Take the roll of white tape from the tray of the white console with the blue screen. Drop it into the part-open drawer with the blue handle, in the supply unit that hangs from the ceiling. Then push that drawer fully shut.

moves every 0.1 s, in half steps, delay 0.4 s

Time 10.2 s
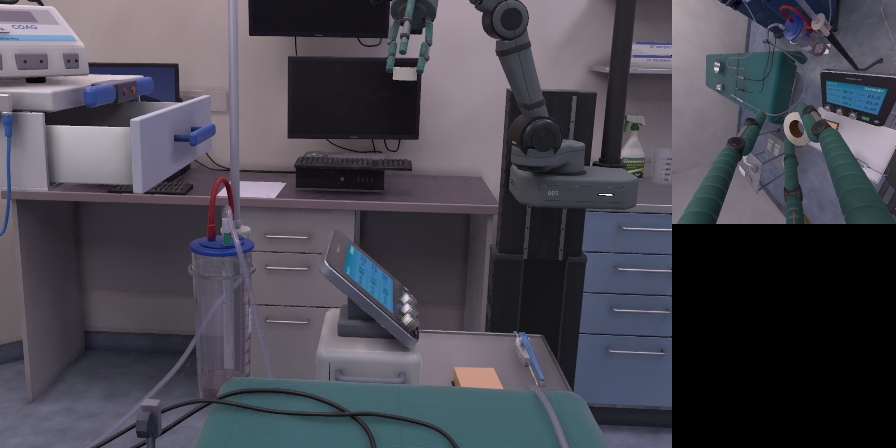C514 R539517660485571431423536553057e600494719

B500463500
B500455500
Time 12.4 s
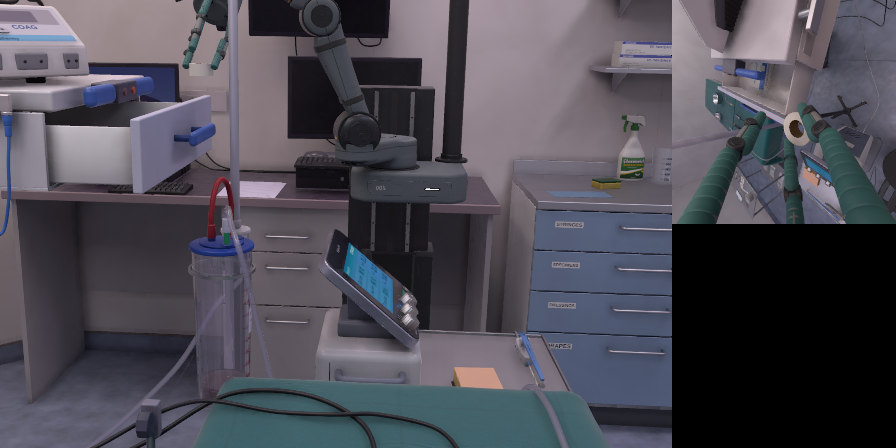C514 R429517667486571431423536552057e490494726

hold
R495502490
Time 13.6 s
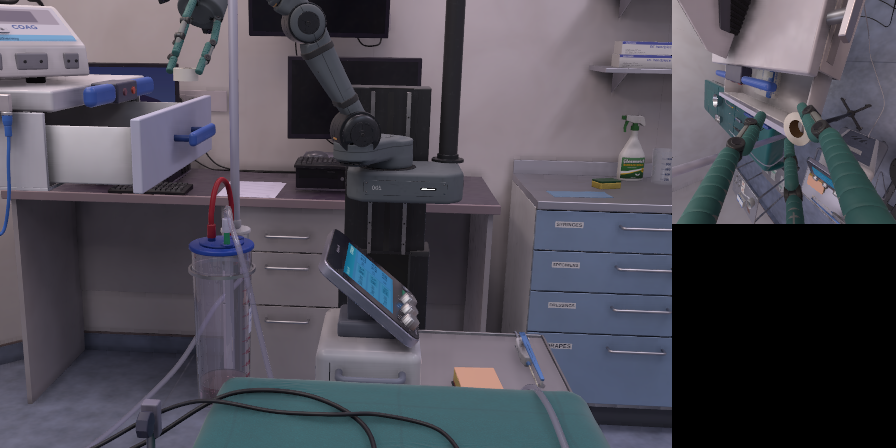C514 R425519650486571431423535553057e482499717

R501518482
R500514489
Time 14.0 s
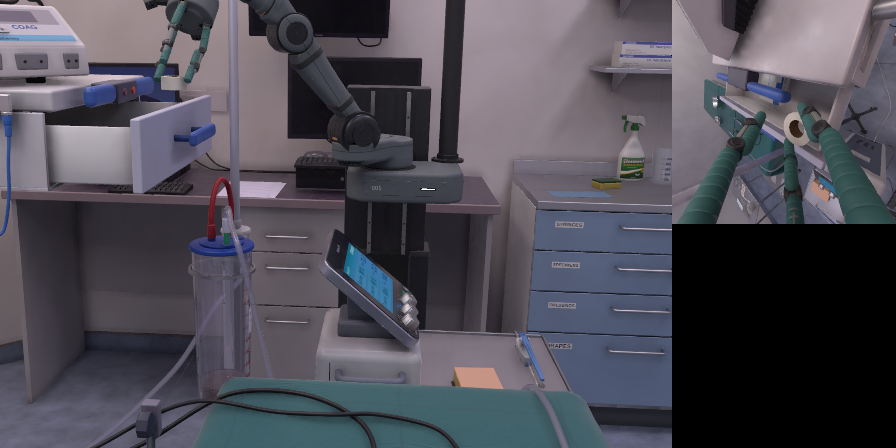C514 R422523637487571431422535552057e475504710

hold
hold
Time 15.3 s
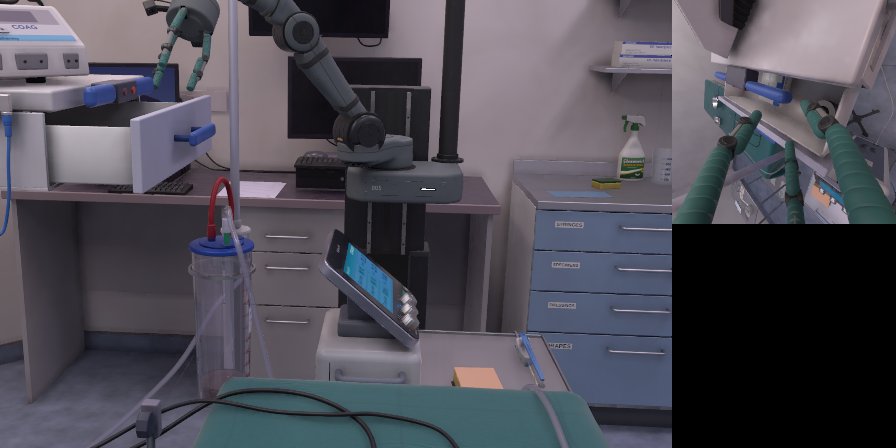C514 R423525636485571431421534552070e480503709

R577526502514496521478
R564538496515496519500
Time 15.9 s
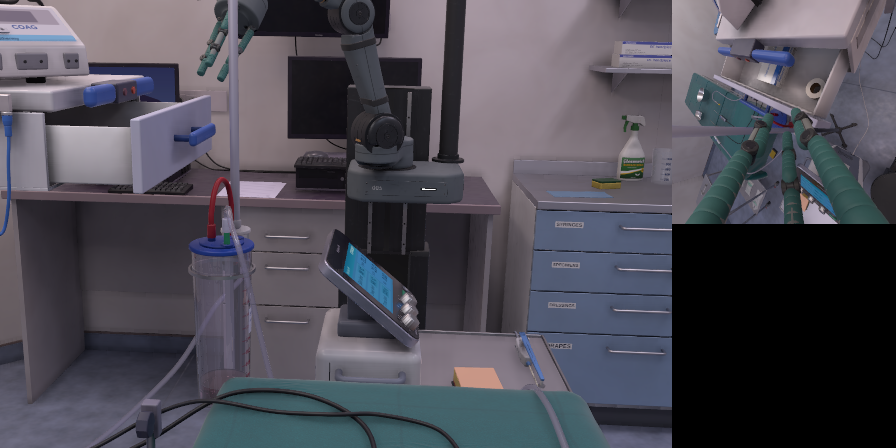C514 R443522645472572436414512550029e513492715

R463566485510498512500
R442540493
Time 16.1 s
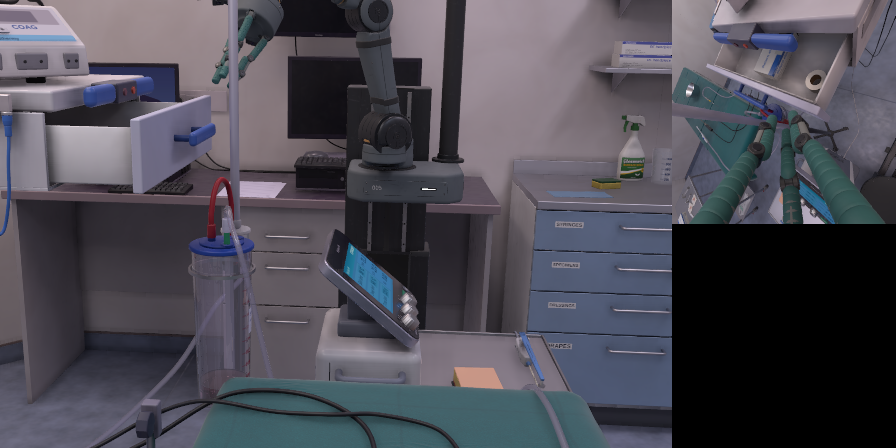C514 R449528644468572439413503549019e522491716

R431514501
R427502506
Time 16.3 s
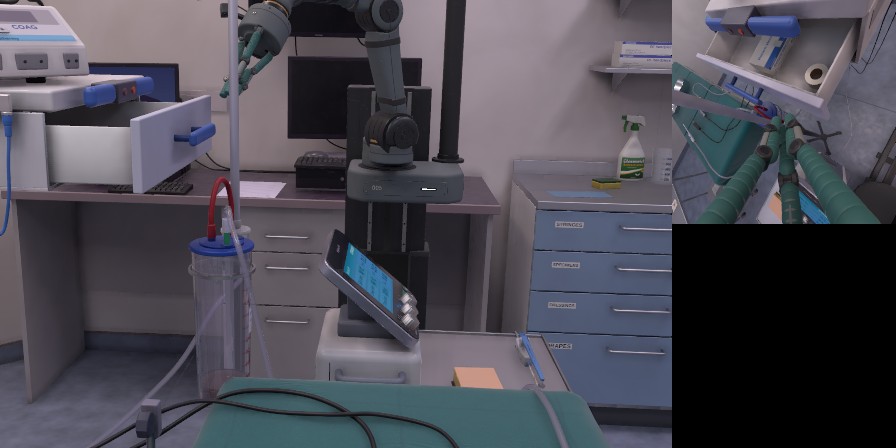C514 R451536642464573441412495548004e527491715

R413502506
R407504507
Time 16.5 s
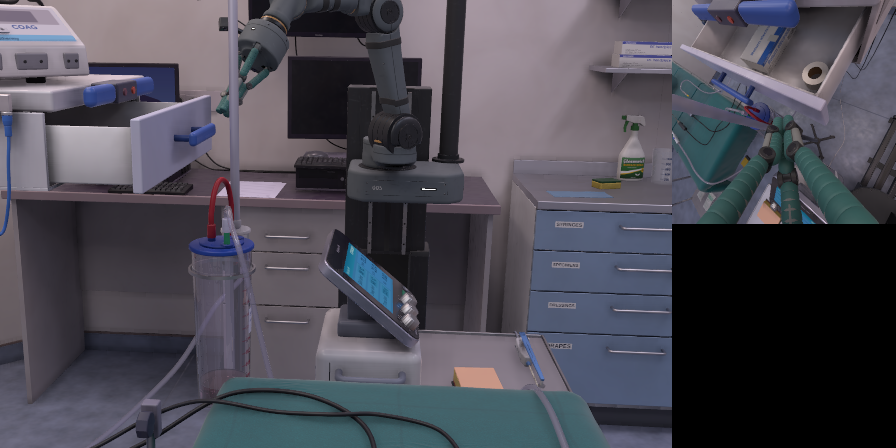C514 R445544640461573444412489546002e522492712

R410504507
R414504508
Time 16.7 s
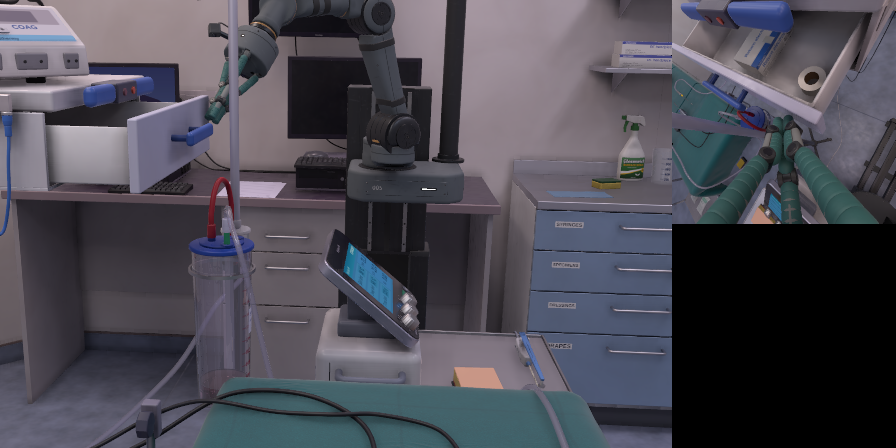C514 R440545640462573444412489546002e516493711

R417504508
R424504509
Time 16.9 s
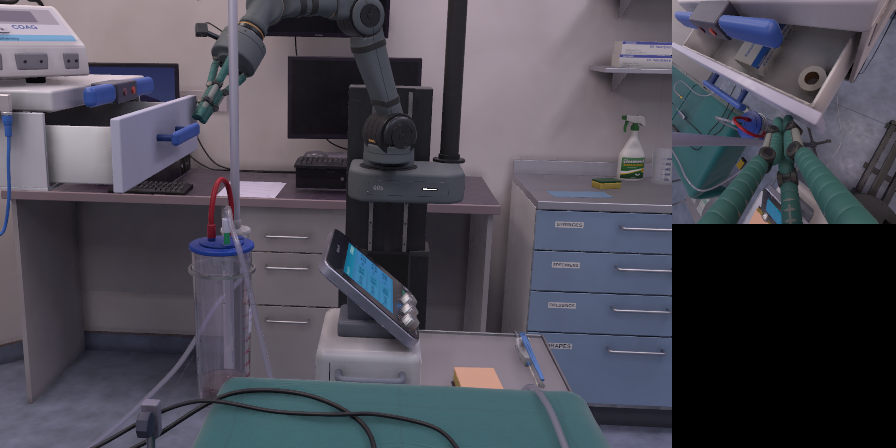C514 R432545640462574444412489546002e509495709

R434504507
R445502507
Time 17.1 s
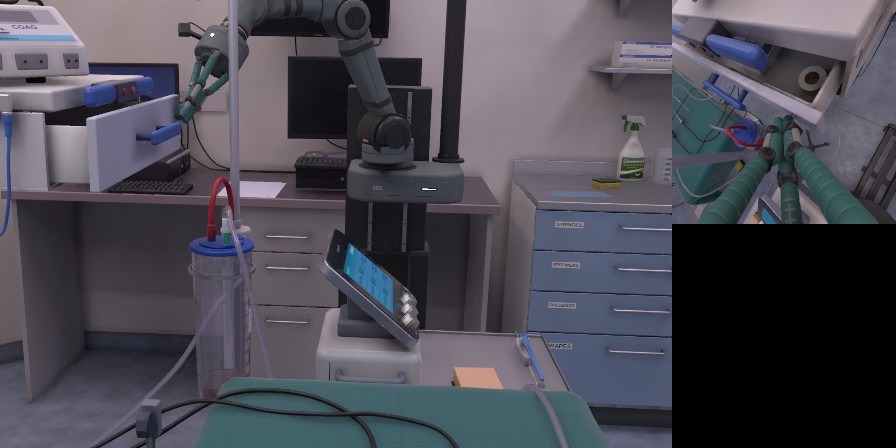C514 R424545641462573444412489546002e501497708

R456502506
R456502506
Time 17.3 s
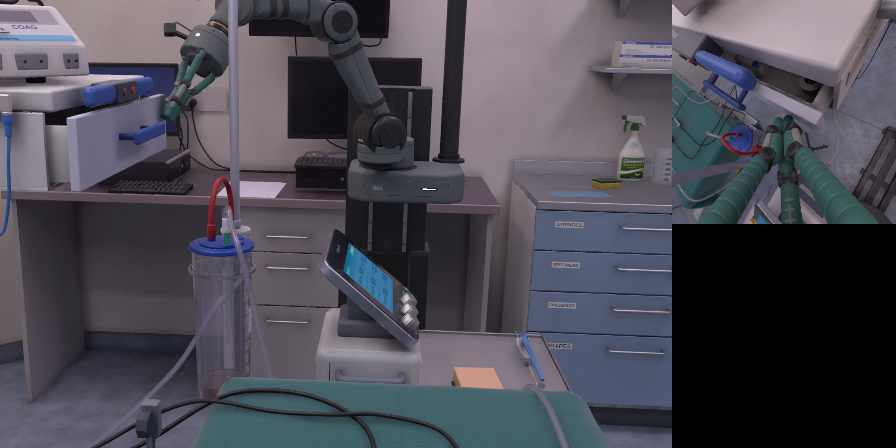C514 R418545641462573444412489546002e498498708

R454502506500504506500
R454502506
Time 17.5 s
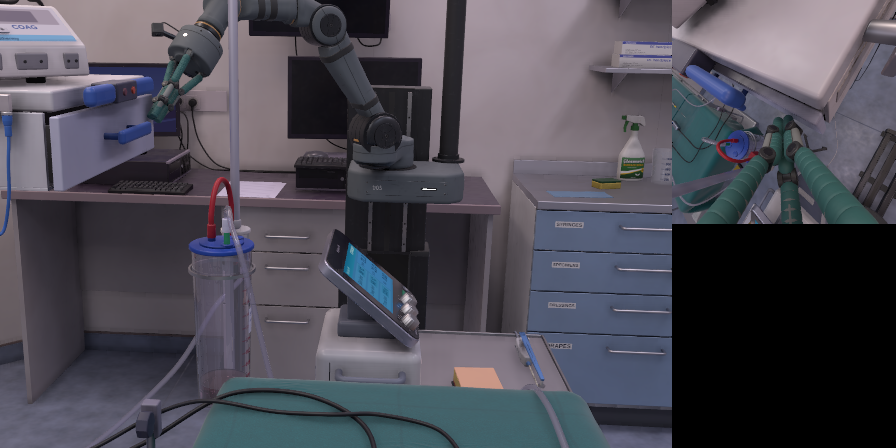C514 R411545641462573444412490546002e491500708

hold
hold
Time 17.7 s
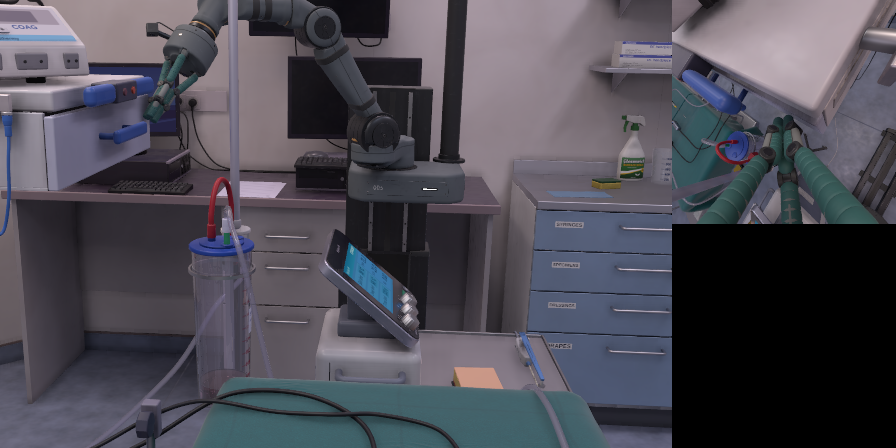C514 R411545641463574444411491545002e489501707

R461500510
R471498517500504508513
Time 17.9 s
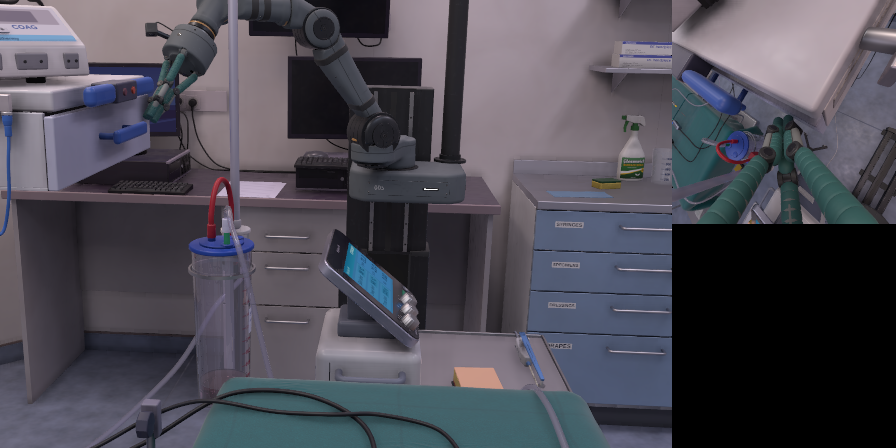C514 R411545641464574444411491545002e488501707

R493492529
R516486542500504506529
R552480547
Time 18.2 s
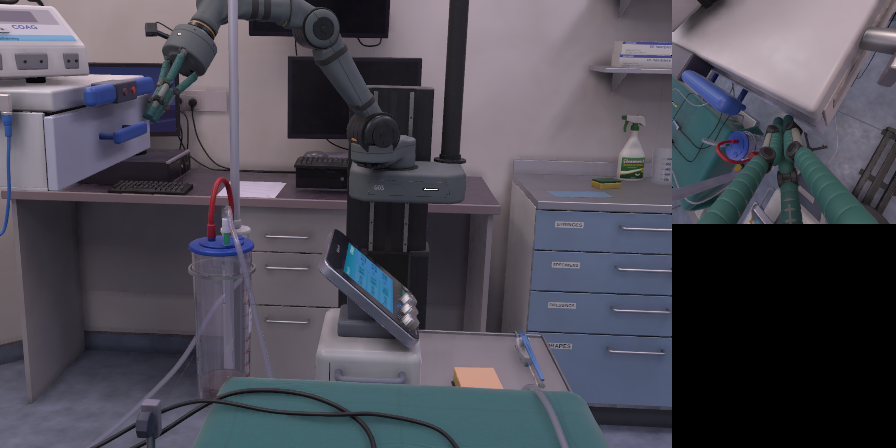C514 R411545641464574444411491545002e488501707

R578476542500500500531
R587478539
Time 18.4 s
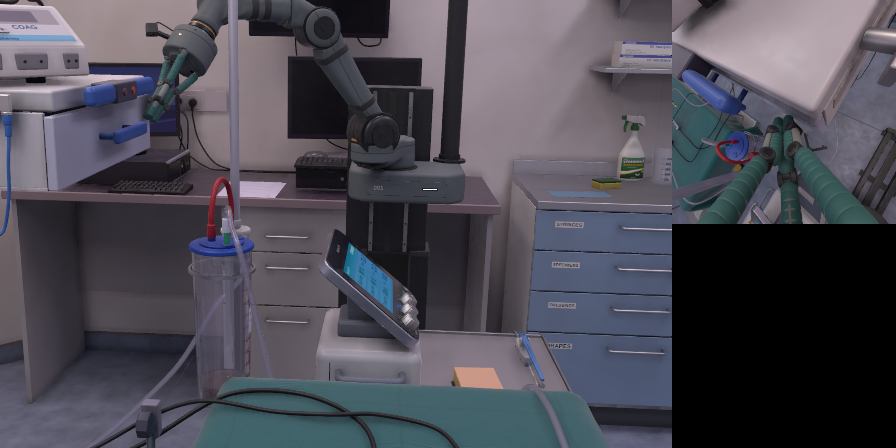C514 R411545641463574444411490545003e490501708

R579482538503500500532
R567484537
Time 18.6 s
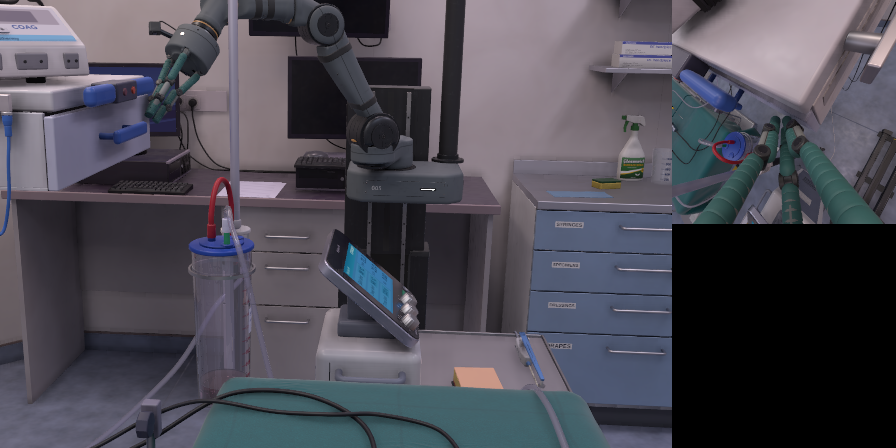C514 R412544646461573444412489547016e495498710

R558484532503500497531
R542490520
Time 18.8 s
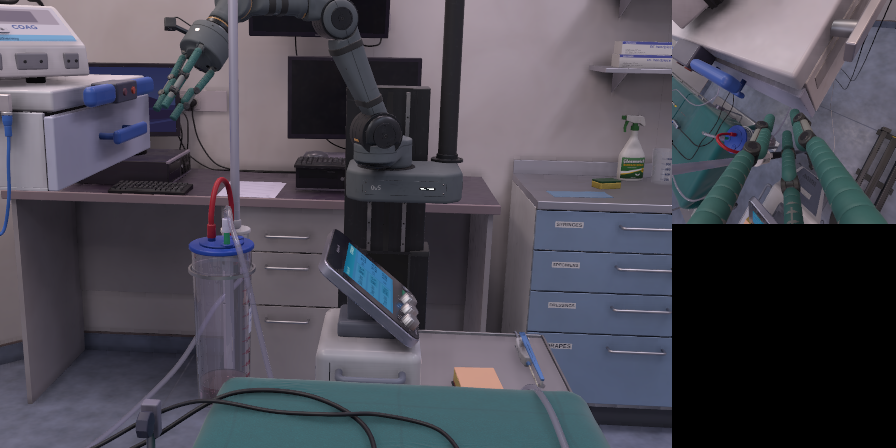C514 R420541651460572444412488547034e504495713

R526496510
R512500505
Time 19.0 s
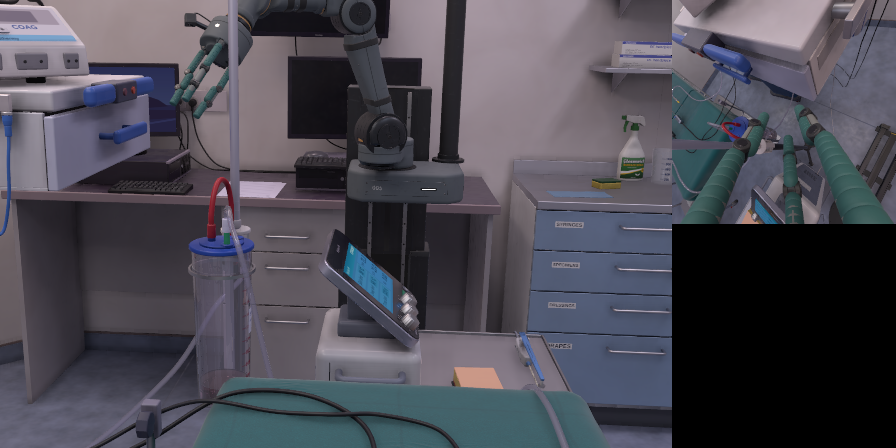C514 R429539655460572444412487547052e514492716

hold
hold
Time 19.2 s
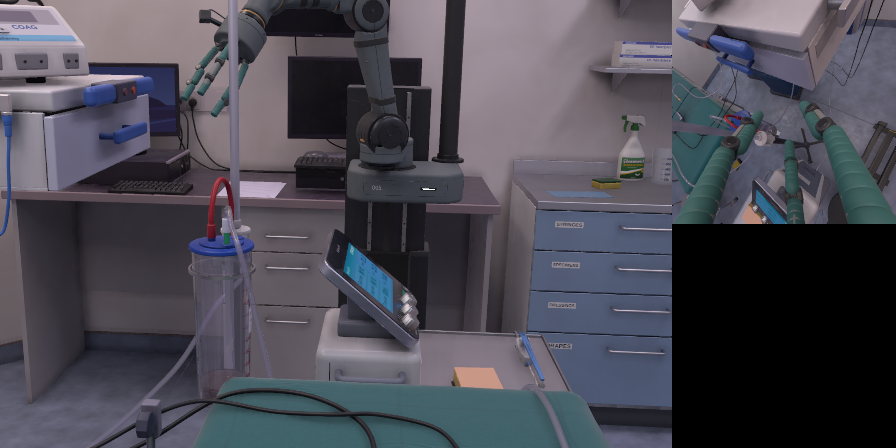C514 R435537659460573444413487547070e520491718

hold
hold
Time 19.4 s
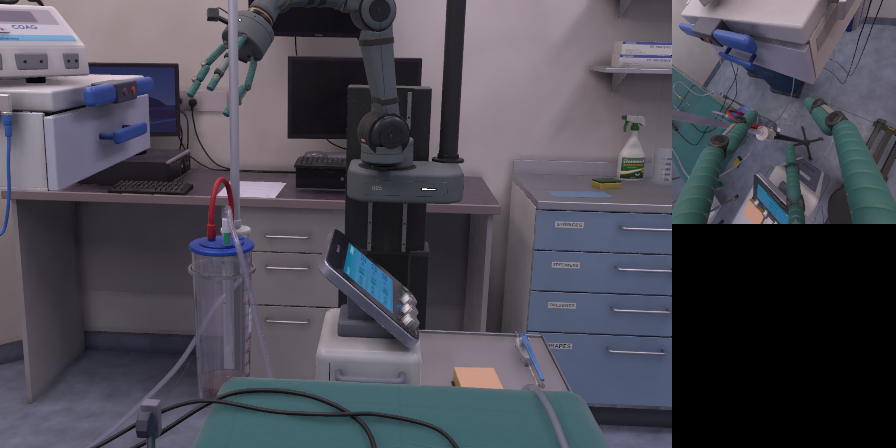C514 R439537660460573445412488547083e524490719

hold
hold
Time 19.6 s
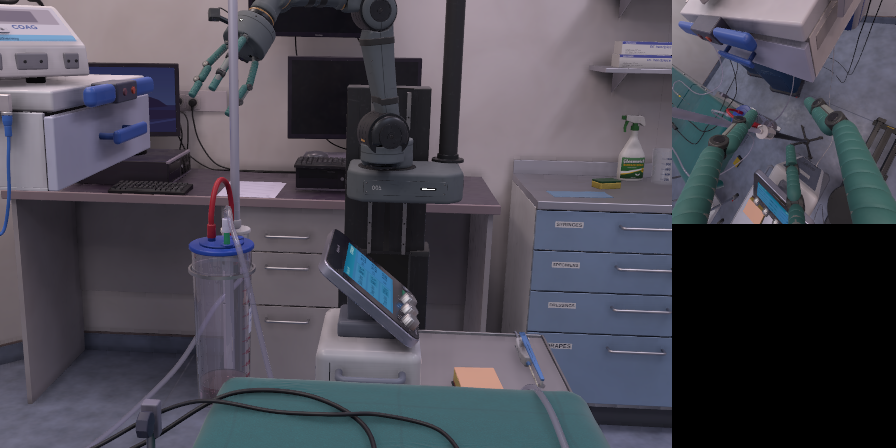C514 R439537660460573445412488547083e523490719

hold
hold
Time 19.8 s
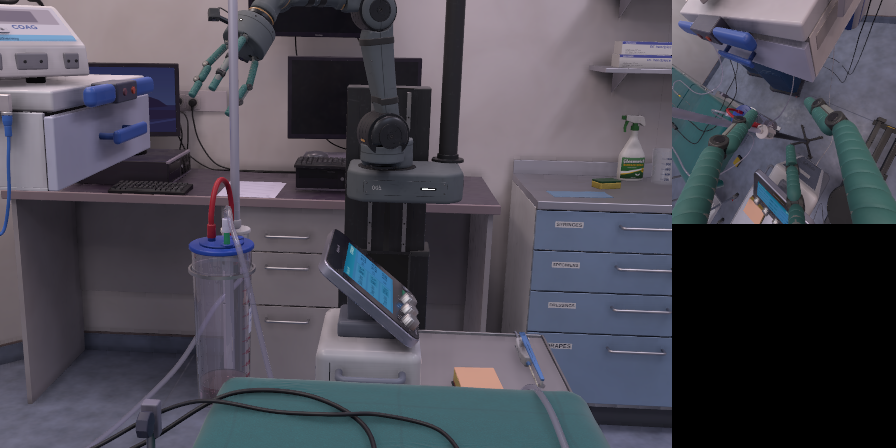C514 R439537660461573445412488547083e523490719

hold
hold
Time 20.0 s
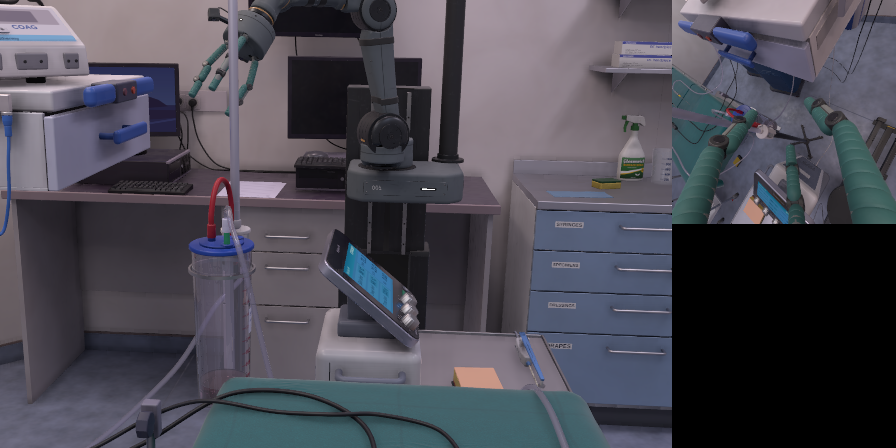C514 R439537660461574445412488547083e523490719

hold
hold
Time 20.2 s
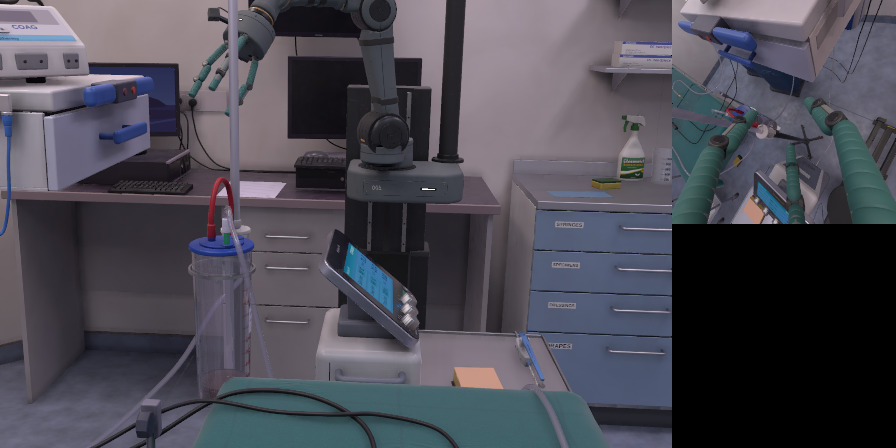C514 R439537660461574445412488547083e523490719

hold
hold
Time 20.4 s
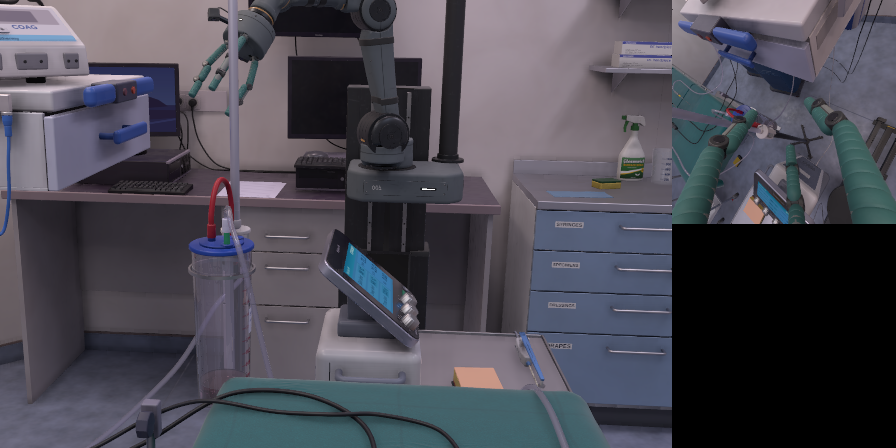C514 R439537660461574445412488547083e523490719

done
